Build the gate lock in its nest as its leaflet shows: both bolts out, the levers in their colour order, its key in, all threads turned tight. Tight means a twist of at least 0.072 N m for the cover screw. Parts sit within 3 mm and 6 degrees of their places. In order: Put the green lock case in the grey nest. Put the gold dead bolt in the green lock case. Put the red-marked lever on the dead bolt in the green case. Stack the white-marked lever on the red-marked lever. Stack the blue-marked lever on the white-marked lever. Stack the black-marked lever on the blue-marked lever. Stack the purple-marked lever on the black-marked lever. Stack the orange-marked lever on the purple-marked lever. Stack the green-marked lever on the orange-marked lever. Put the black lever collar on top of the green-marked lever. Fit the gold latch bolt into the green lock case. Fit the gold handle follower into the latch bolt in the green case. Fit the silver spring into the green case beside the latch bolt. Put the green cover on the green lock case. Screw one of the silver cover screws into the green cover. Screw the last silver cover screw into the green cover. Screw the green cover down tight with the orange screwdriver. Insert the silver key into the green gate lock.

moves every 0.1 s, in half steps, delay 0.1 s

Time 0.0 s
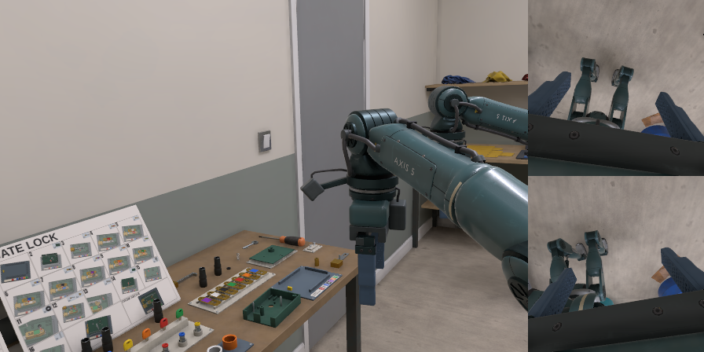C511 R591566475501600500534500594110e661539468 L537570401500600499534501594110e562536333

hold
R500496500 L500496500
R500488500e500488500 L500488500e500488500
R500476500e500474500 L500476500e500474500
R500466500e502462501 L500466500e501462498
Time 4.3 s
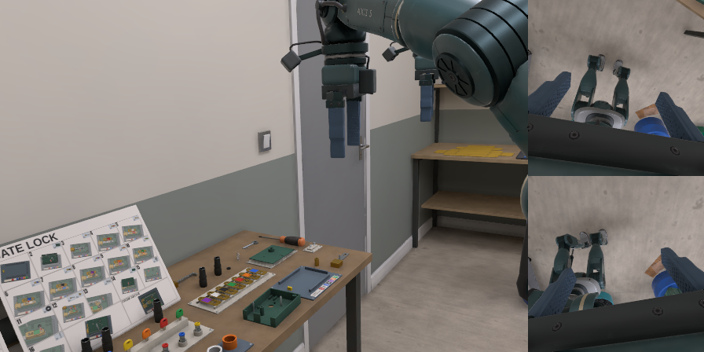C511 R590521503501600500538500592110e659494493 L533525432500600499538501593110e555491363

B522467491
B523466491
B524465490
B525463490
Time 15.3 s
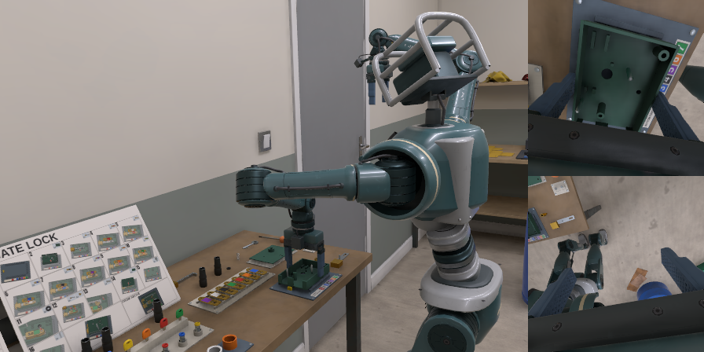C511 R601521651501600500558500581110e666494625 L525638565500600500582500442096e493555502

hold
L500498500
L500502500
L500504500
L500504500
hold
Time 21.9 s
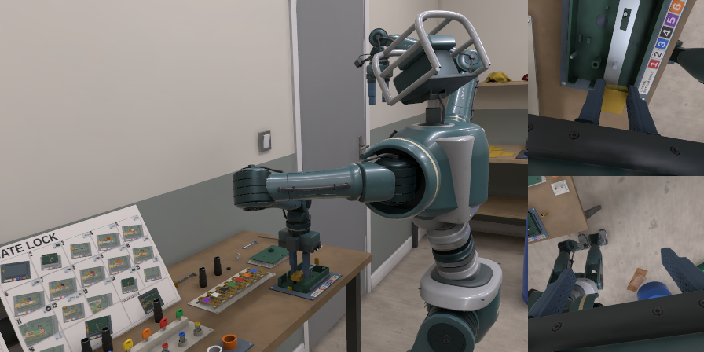C511 R601521651501600500558500581110e667493626 L521633551500600500581500442029e493552485

hold
L500508500
L502516501500498500500
L502512501
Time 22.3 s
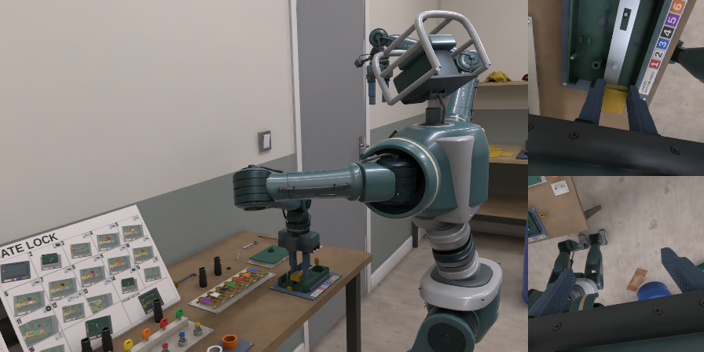C511 R601521651501600500558500581110e667493626 L521635551500600500581500442029e493553486

hold
L500500500
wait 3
L500500500
L500504500
L500508500
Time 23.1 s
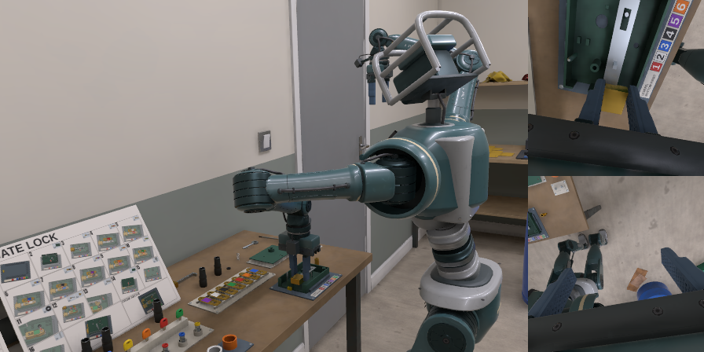C511 R601521651501600500558500581110e667493626 L521636551500600500582500443029e493554486

hold
hold
hold
L500516500
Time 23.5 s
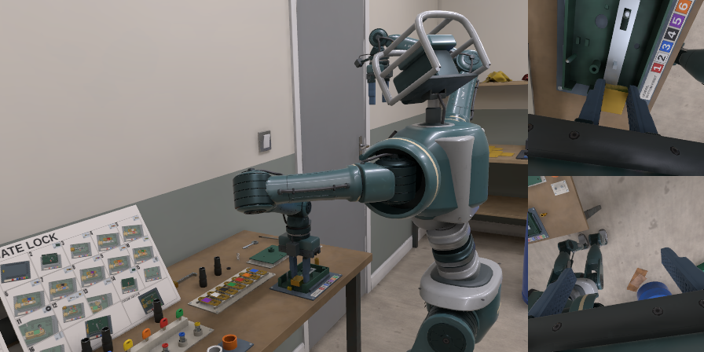C511 R601521651501600500558500581110e667493626 L521637551500600500582500443029e493554486

L500530500e498510506
L500526500e500510508
L498512499e499502502
hold
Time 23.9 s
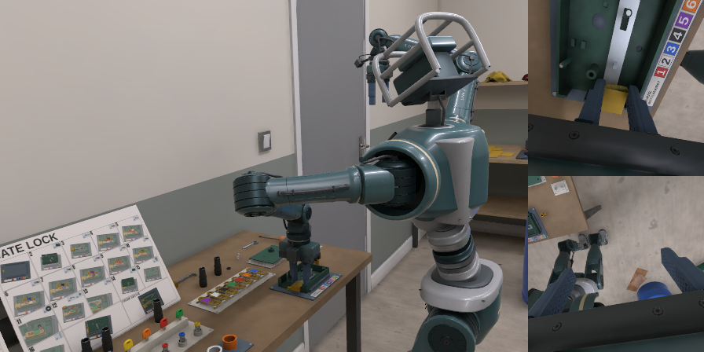C511 R601521651500600500558500581110e666494626 L521642551500600500582500443029e493556488

L499500498
hold
hold
hold
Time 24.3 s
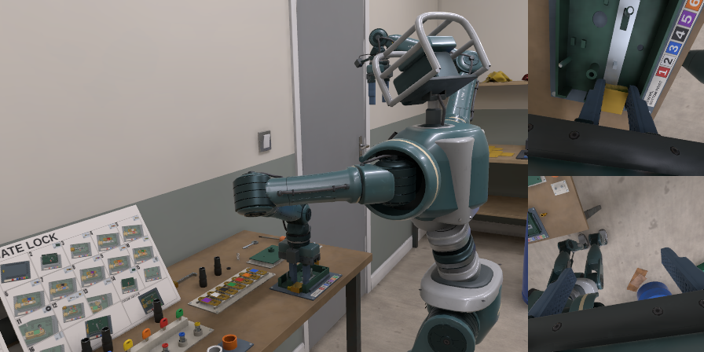C511 R601521651501600500558500581110e666494626 L521642551500600500582500443029e493556488

L500500500500500500510
L500500500500500500503
L500486500
L500460500
L482446505
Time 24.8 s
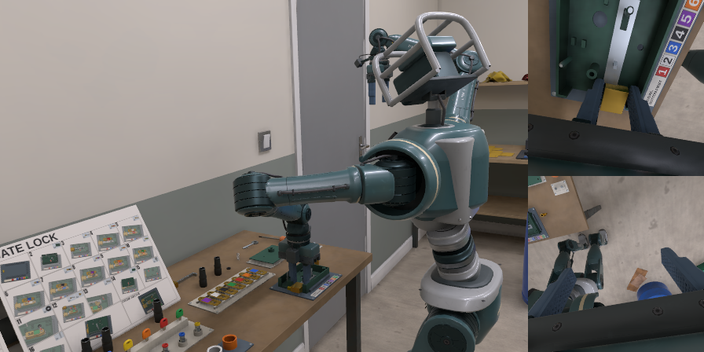C511 R601521651501600500558500581110e666494626 L521640551500600500582500443032e493554487

L452452518
L424468529500500500540
L407482535500500500540
L399490536500500500540e499492518
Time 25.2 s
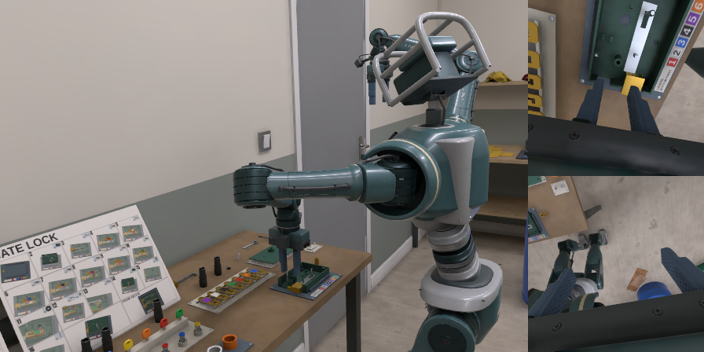C511 R601521651501600500558500581110e666494626 L509631555500600500582500443038e493551486

L398492538500500500539
L398492538
L398496538
L415512531
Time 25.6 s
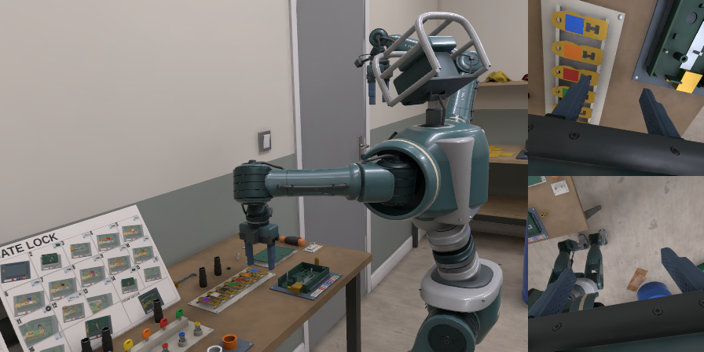C511 R601521651501600500558500581110e666494626 L487630563501600500582499443074e493551493

L450542517
L479548509e501520519
L493528502
hold
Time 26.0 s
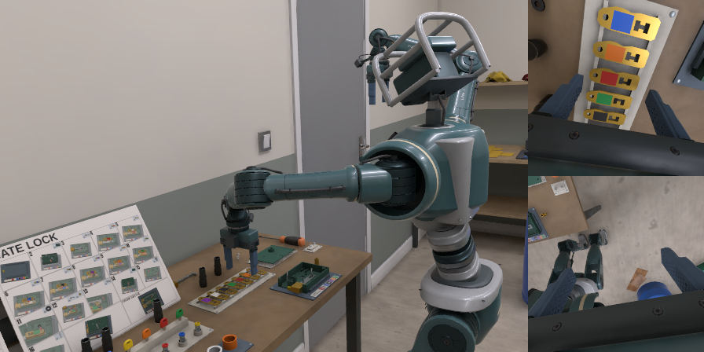C511 R601521651501600500558500581110e666494625 L478636567500600500582500443081e493555497

hold
hold
L502522501499500502500
L502538501
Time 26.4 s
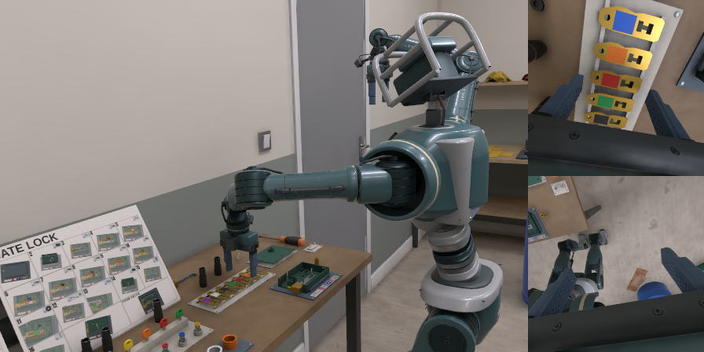C511 R601521651501600500558500581110e666494625 L478637567500600500582500443081e493556498

L502534501
L499518502
hold
L500502500
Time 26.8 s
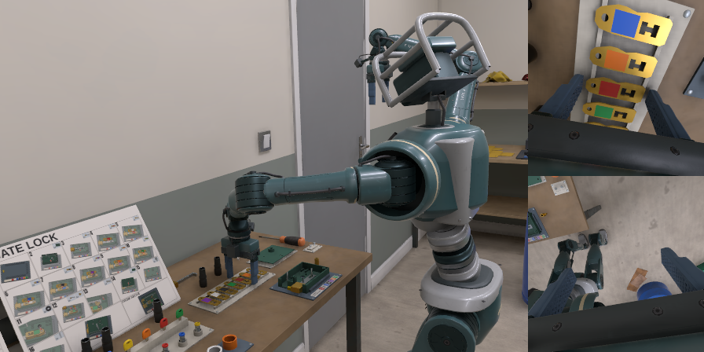C511 R601521651501600500558500581110e666494625 L478643567499600500582500443081e493558499

hold
hold
L500500500500500500488
hold
hold
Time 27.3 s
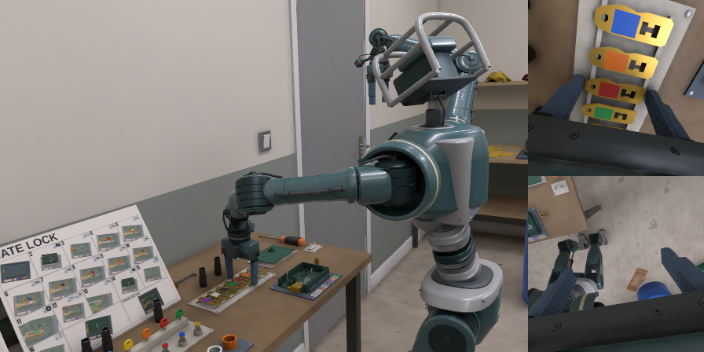C511 R601521651501600500558500581110e666494625 L478643567499600500582500443073e493558499

hold
L500490500
L500474500
L500454500
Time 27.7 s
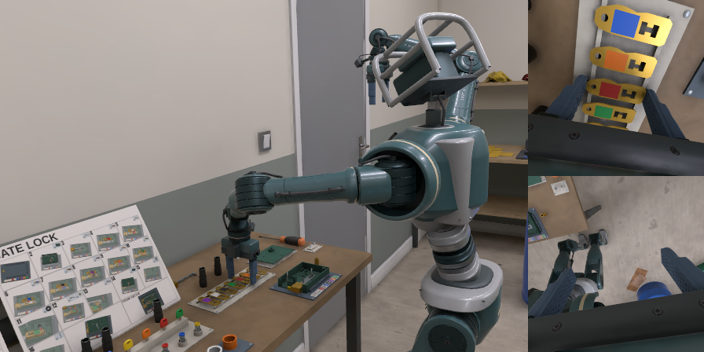C511 R601521651501600500558500581110e666494625 L478641567499600500582501443073e493557498

L500438500
L523444498500522500500e499466487
L564474495500558500500e499476487
L593498492498584499500e500488485
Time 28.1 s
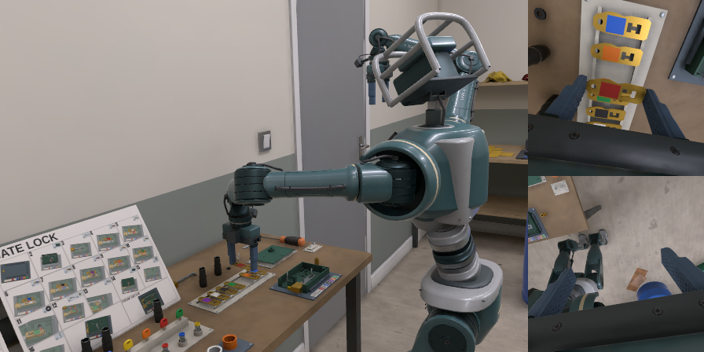C511 R601521651501600500558500581110e666494626 L484631566499600500569501428073e493551495

L600504492498592499500e500498494
L602504493500594500500e501496498
L604504493500594500500e500496506
L602504493498592499500e500494515
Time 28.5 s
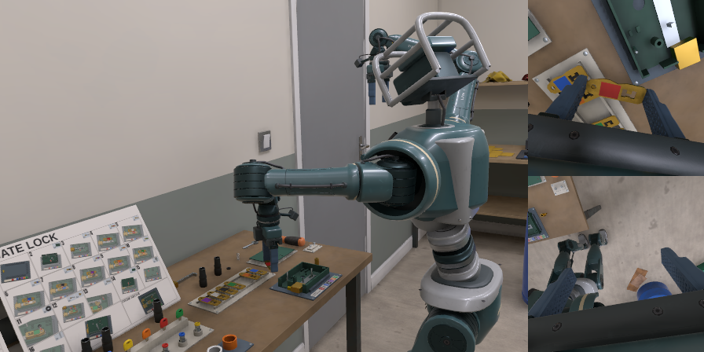C511 R601522651501600500558500581110e666494625 L505632565499600500508500400073e493551495

L601502495498594499500
L593512494498584499500
L574524493500568500500
L549526495501546498500
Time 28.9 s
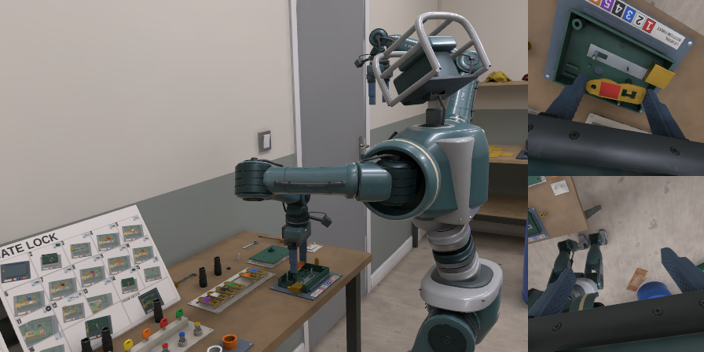C511 R601521651501600500558500581110e666494626 L525634563499600500449499414073e493551501

L521514498
hold
L499500502500500500500
hold
hold
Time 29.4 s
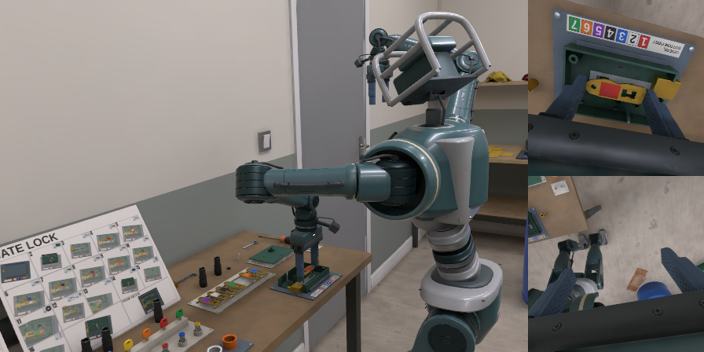C511 R601521651501600500558500581110e666494626 L527636563500600500442500419073e493553502

L498502499
L498506499502498499500
L498510499
L499510498
hold
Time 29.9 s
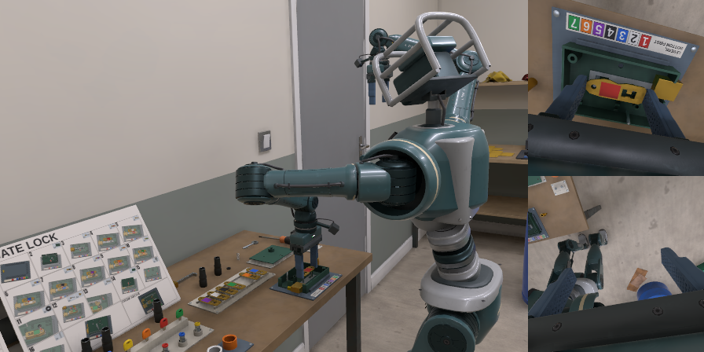C511 R601521651501600500558500581110e666494626 L527637563500600501442501418073e493554501

L500502500
hold
hold
L500514500
L500528500
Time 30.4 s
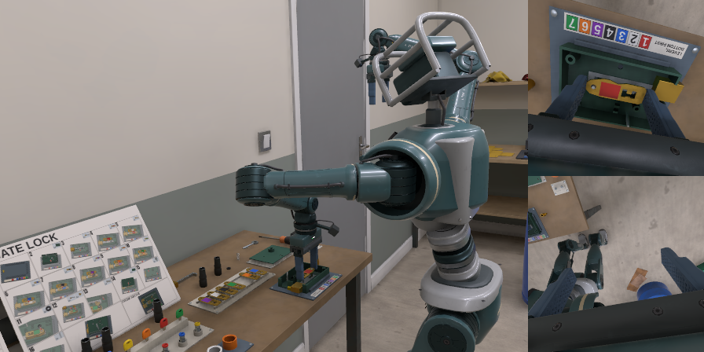C511 R601521651501600500558500581110e666494626 L527638563500600501442501418073e493554501

L500526500
L500514500
hold
hold
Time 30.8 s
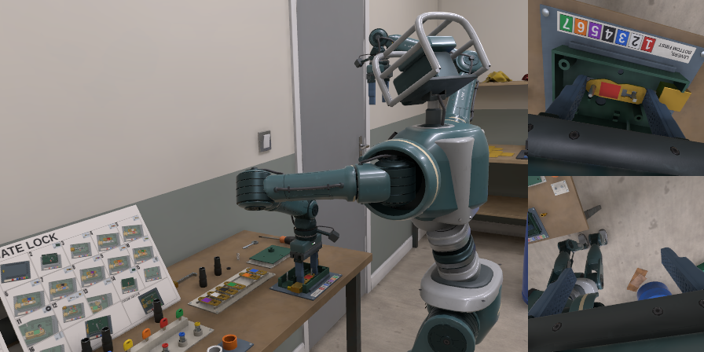C511 R601521651501600500558500581110e666494626 L527643563500600501442501418073e493557502

L500502500500500500510
L500502500500500500504
hold
hold
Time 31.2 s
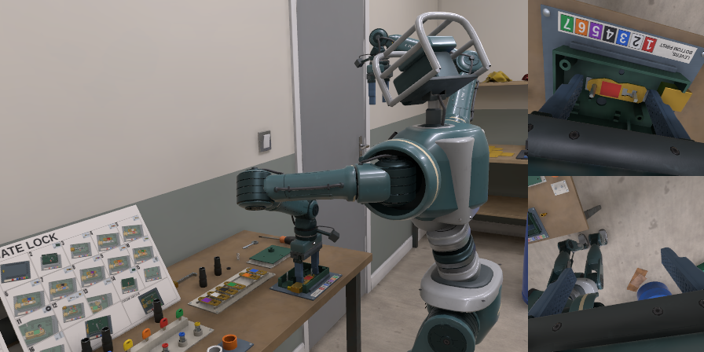C511 R601521651501600500558500581110e666494626 L527643563500600501442500418077e493557502

L500484500
Re498500499 L500454500e500468494
L481442495500488500500
L450452484500466500500
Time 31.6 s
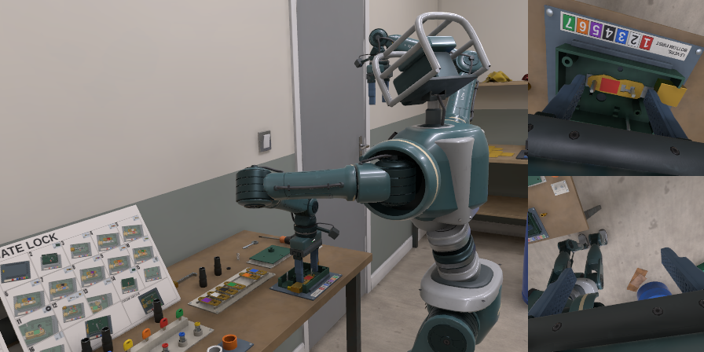C511 R601521651501600500558500581110e666494625 L527636563500600501443501418077e493551500

L421472476500446500504
L404486473500434500500
L398494470500428500500
L396494469500428500500e504496449
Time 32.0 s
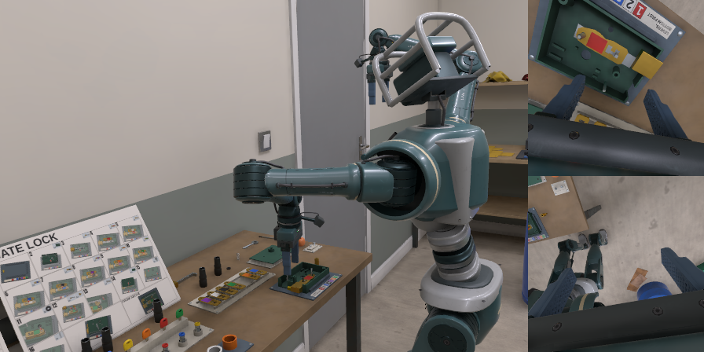C511 R601521651501600500558500581110e666494625 L509631558499600501480501402077e493550487

L398496470500430500500e504494462
L398496470500430500500
L396496469500428500500
L396494469500428500500
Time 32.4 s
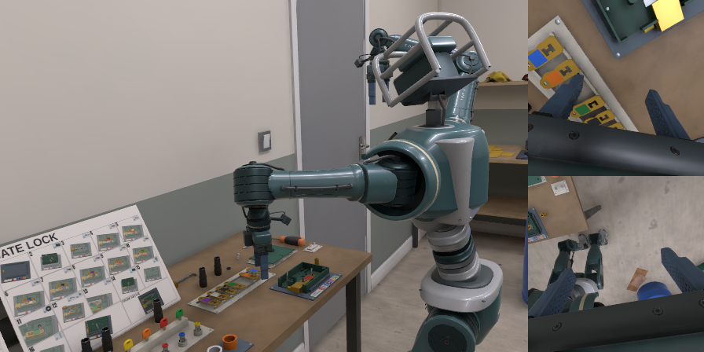C511 R601521651500600500558500581110e666494625 L488630551500600500532501405081e494550479

L398496470500428500500
L400498470500430500500e499500502
L418514475500442500500
L450542486500466500500
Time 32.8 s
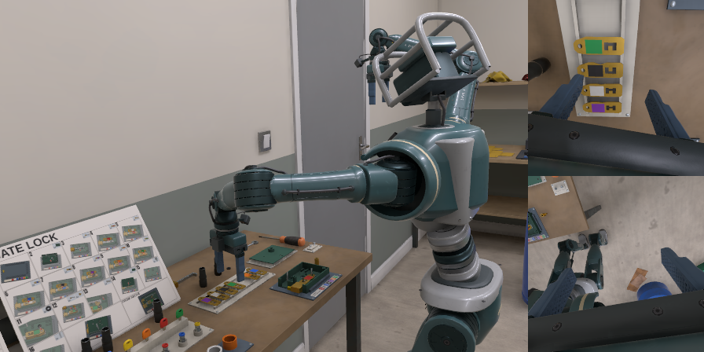C511 R601521651501600500558500581110e666494625 L466630545500600500576500434081e494551479

L479548494500486500500
L494528498
hold
hold
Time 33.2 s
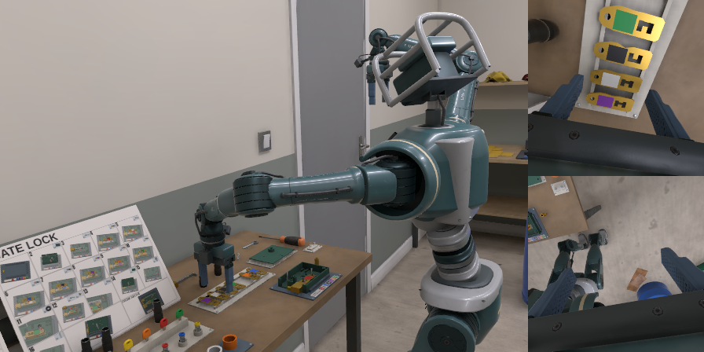C511 R601521651501600500558500581110e666494625 L462637544500600500582500443081e494554481

hold
L498518501
L498536501498502499500
L499534502
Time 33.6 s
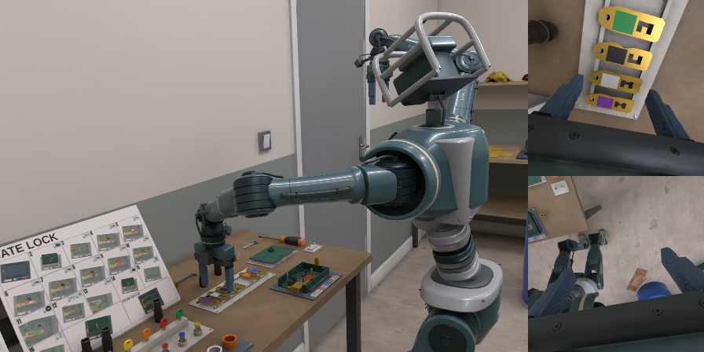C511 R601521651501600500558500581110e666494625 L462639544500600500582500443081e493556482

L499518502
hold
hold
hold
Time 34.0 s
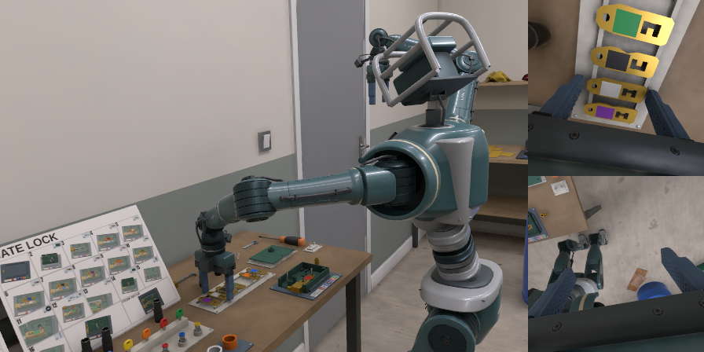C511 R601521651501600500558500581110e666494625 L462643544500600499582500442081e493557483

L500500500500500500488
hold
hold
hold
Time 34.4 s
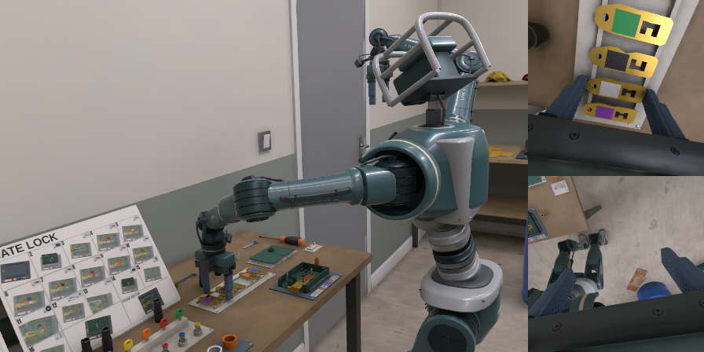C511 R601521651501600500558500581110e666494625 L462643544500600499581499442073e493557483

L500498500
L500482500
L500464500
L500444500
Re500500500 L508438502500504500500e502466486
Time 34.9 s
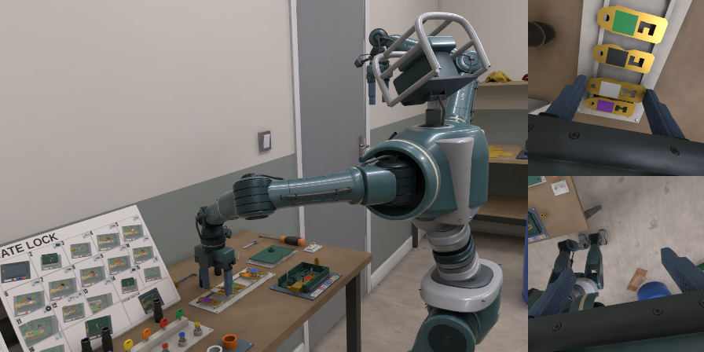C511 R601521651501600500558500581110e666494625 L462636544500600500582500442073e494554481

L544458514500530500500
L584486525500558500500
L606502529500574500500
L610504530500576500500e499490510
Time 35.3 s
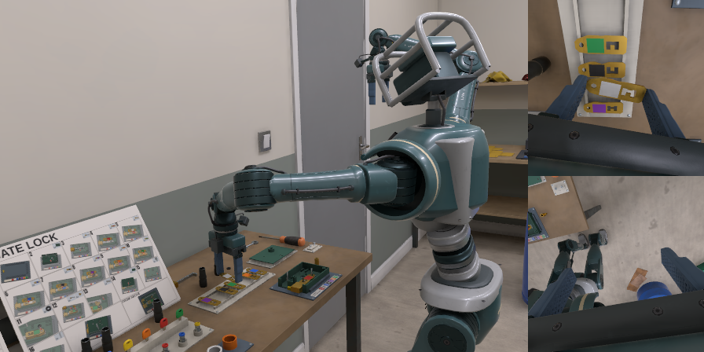C511 R601521651501600500558500581110e666494625 L476631548499600500557500418073e494551479

L609504532498576499500e497490518
L609502532498574499500e496498530
L607502532501574498500e496500536
L607504532501574498500
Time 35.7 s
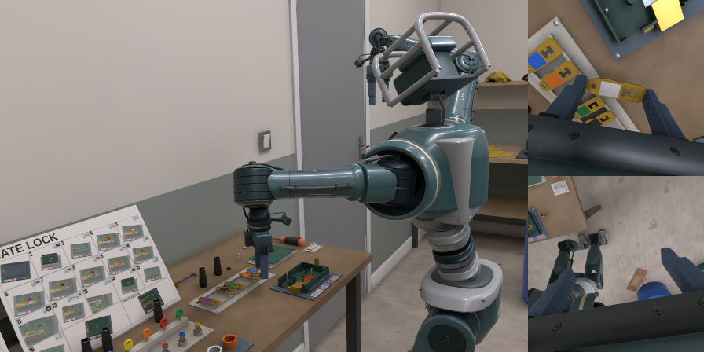C511 R601521651501600500558500581110e666494625 L499631555499600500505500400073e493550485

L607502532500574500500
L608504530500574500500
L594516526500566500500
L577526521501554498500e505510564
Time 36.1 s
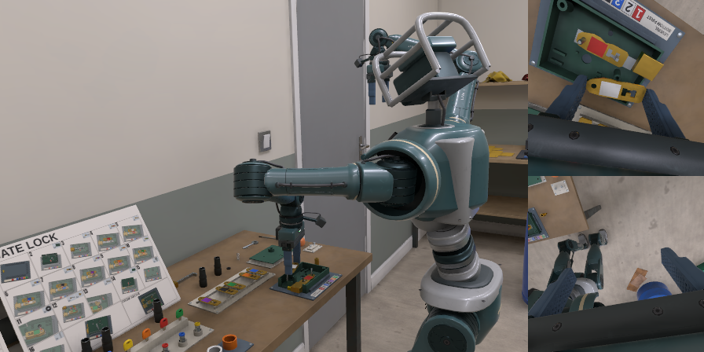C511 R601521651501600500558500581110e666494625 L521633561499600500453499412073e493551497

L546520513499530498500e503506540
hold
hold
L498500499
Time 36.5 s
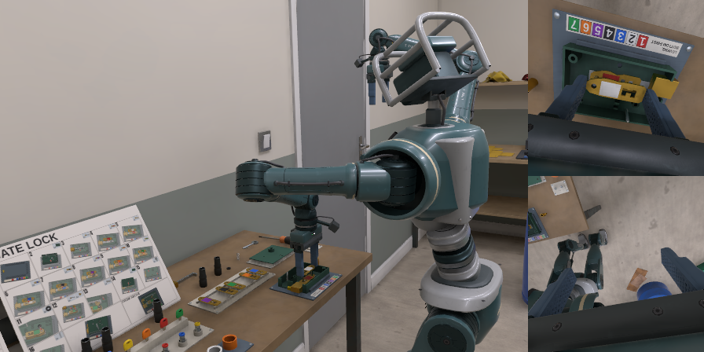C511 R601521651501600500558500581110e666494626 L527635563500600499442499419073e493552502

L499500502502500501500
L498504501
L498506499
L498510499
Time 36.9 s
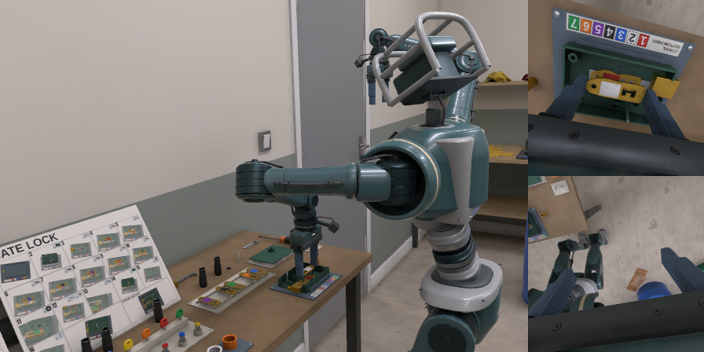C511 R601521651501600500558500581110e666494626 L527636563500600500442500419073e493552501

L498512499
hold
hold
L500500500
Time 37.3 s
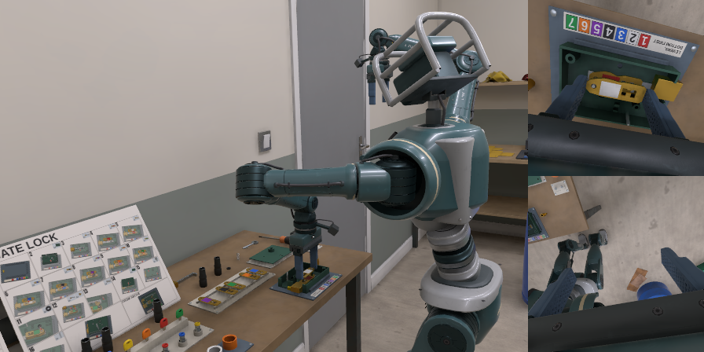C511 R601521651501600500558500581110e666494626 L527638563500600500442500419073e493553502

hold
L500502500
L500514500
L500524500
L498522499
L498512499
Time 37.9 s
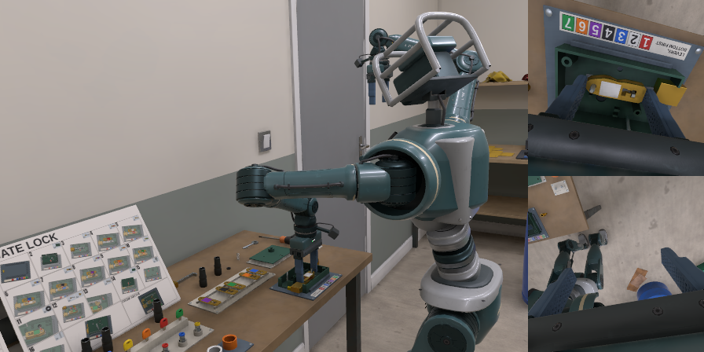C511 R601521651501600500558500581110e666494625 L527641563500600500442500419073e493555502

hold
hold
hold
L500500500500500500510
L500500500500500500504
